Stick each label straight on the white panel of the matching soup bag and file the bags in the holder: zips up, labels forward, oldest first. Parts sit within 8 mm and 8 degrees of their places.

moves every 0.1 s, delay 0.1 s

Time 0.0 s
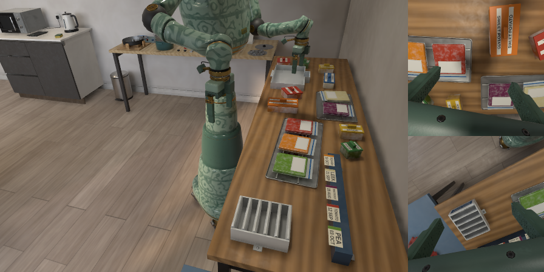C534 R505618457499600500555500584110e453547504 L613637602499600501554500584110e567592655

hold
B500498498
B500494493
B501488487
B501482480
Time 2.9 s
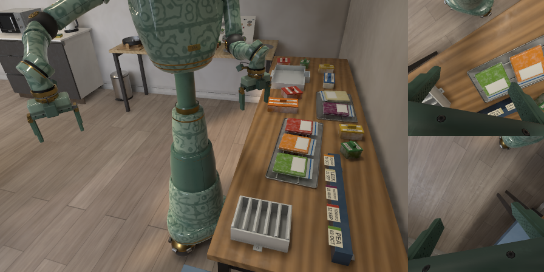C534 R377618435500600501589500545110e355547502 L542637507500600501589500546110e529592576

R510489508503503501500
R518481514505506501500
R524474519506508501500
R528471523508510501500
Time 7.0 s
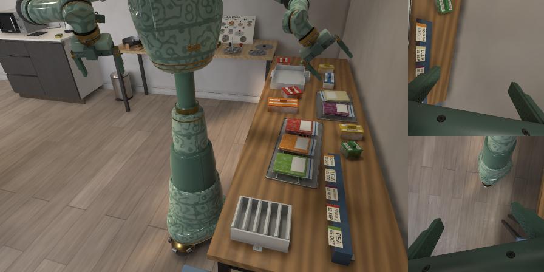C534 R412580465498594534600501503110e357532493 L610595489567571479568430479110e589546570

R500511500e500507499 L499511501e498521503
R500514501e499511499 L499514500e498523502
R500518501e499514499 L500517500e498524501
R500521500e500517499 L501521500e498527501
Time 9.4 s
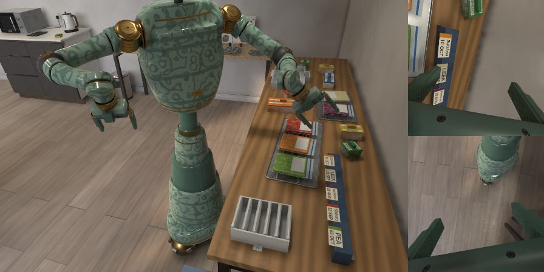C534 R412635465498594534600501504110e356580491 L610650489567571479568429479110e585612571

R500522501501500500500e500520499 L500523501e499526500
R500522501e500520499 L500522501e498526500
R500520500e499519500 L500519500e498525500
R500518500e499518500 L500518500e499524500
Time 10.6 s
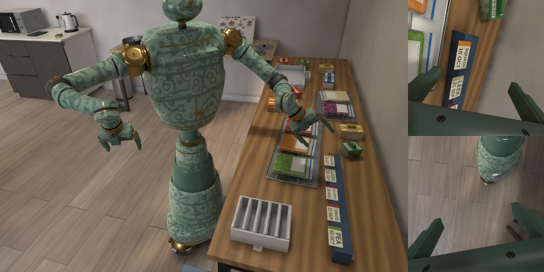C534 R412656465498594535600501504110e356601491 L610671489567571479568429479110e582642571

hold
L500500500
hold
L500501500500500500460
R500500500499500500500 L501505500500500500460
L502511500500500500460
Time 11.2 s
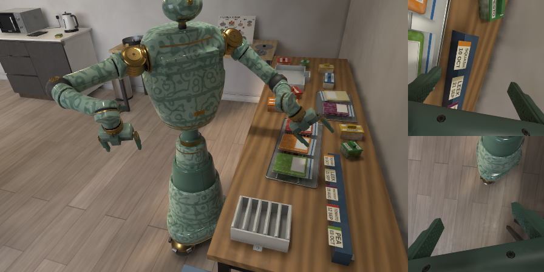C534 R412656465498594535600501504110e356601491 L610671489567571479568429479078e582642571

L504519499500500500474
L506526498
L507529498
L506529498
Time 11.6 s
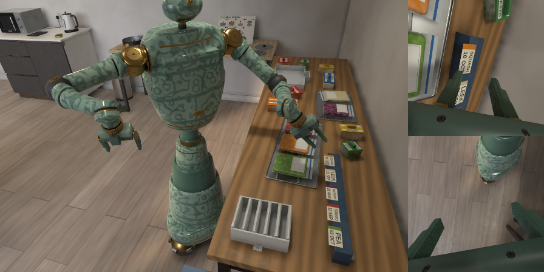C534 R412656465498594534600501504110e356601491 L612682488567571480568430479044e581643571

L504521499499500500500
L503513500
L501506500
L500502500
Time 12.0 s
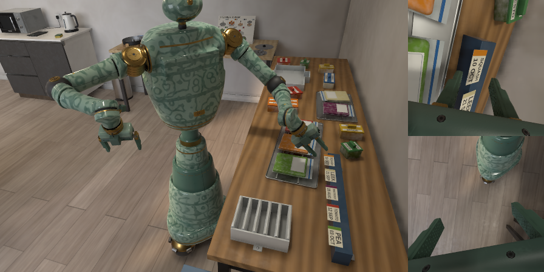C534 R412656465498594534600501504110e356601491 L614689488568571479568429479044e580644571

hold
hold
L503503500
L507507498
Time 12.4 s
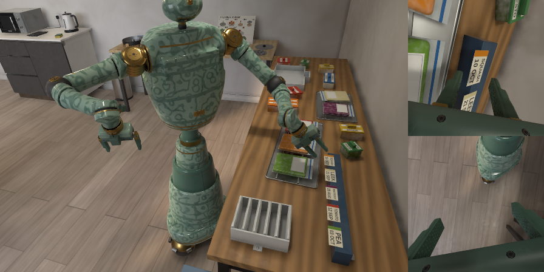C534 R412656465498594534600501504110e356601491 L615690487568571479568429479044e580644571

L510511496500501500500
L513514496
L512512497
L507508498500501500500
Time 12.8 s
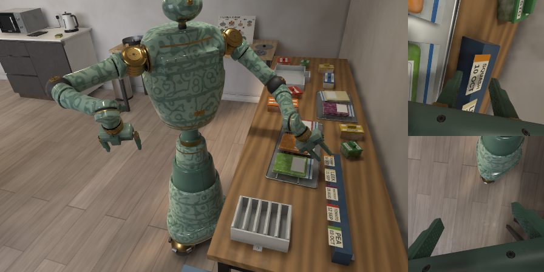C534 R412656465498594534600501504110e356601491 L620696486567571479567429479044e579643569

L503504499
hold
L500500500
L500500500500500500460
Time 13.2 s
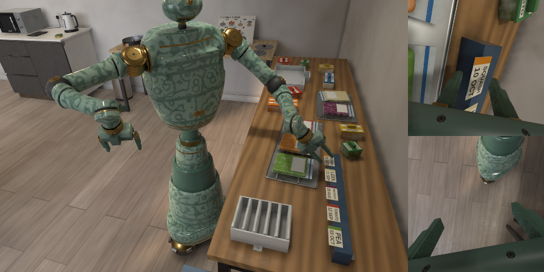C534 R412656465498594534600501504110e356601491 L620697486567571478567429478043e579643568

L500500500500500500460
L500499501500500500470
hold
L502502500
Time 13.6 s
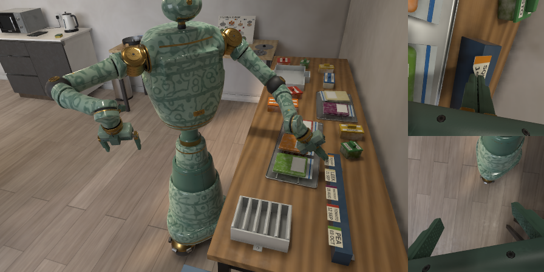C534 R412656465498594534600501504110e356601491 L620696486567571478567429478000e579643568

hold
hold
L501500500505505498500
L498497501508509496500
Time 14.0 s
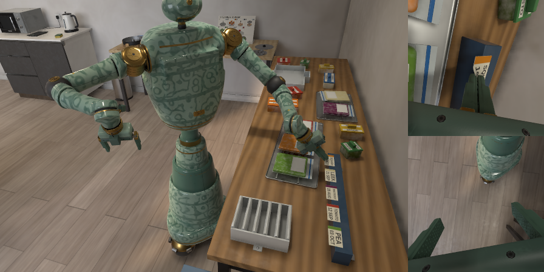C534 R412656465498594534600501504110e356601491 L620696486567571478566429475001e580643568

L495493503506507497500
L491487504
L486482506
L484480507501500499500
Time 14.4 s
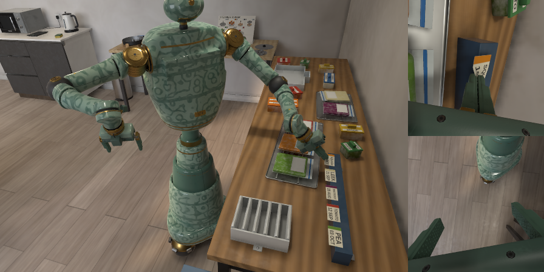C534 R412656465498594534600501504110e356601491 L617692487567571478563430468000e581643570

L492486504498497501500
L498488500496494503500e502498501
L500487500497494506500
L499484501499496510500
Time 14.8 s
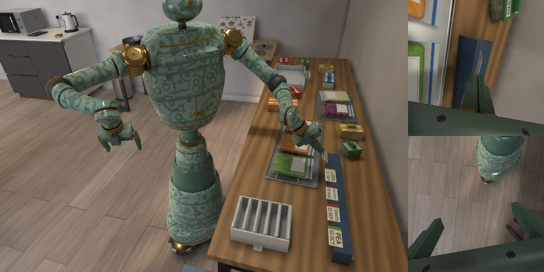C534 R412656465498594534600501504110e356601491 L615686487566573480568431475000e581642571

L500484501503497513500
L502486500505499514500
L502488499505500513500
L501489500504500511500
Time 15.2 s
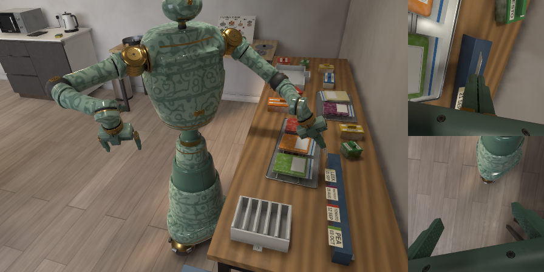C534 R412656465498594534600501504110e356601491 L615680487550585484581447474000e583638568

L500493500502500507500
L500497500501500502500
hold
hold
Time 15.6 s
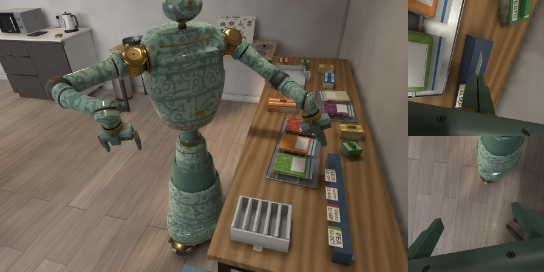C534 R412656465498594534600501504110e356601491 L615678487545588486584453473000e583637566

hold
hold
L500500501
L500500502
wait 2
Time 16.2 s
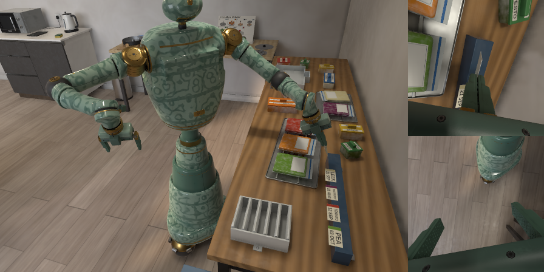C534 R412656465498594534600501504110e356601491 L615678488545588486584453473000e583637567

hold
L499499507500500501500
L498500516501501503500
L497500529502502505500
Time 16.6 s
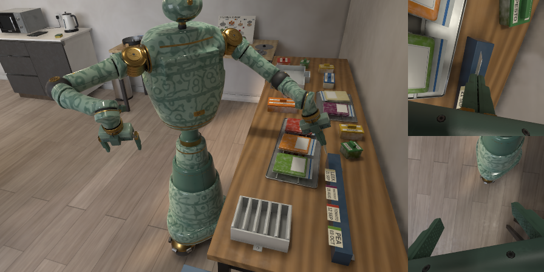C534 R412656465498594534600501504110e356601491 L614678491543589486585455473000e585638570

L496501540503502507500
L495501547504502509500
L494501550504503509500
L494502550504503509500
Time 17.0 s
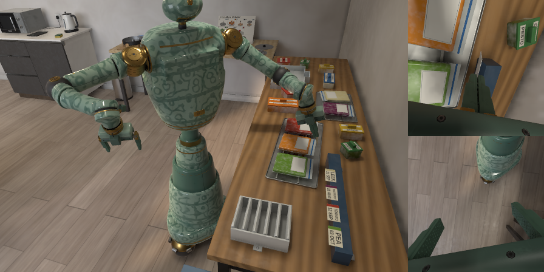C534 R412656465498594534600501504110e356601491 L611678510532594488588466468000e590637588

L494504546504503509500
L496509536504502507500
L498513525503501505500
L499514513
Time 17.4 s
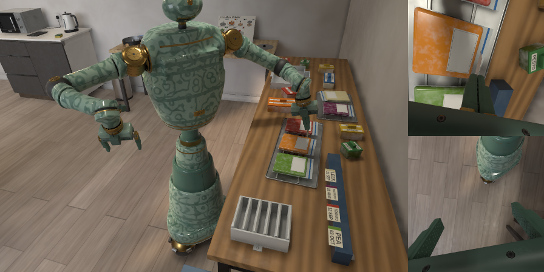C534 R412656465498594534600501504110e356601491 L608682526522597491590477464000e592632602

L500511505
L500506501
hold
L500500500
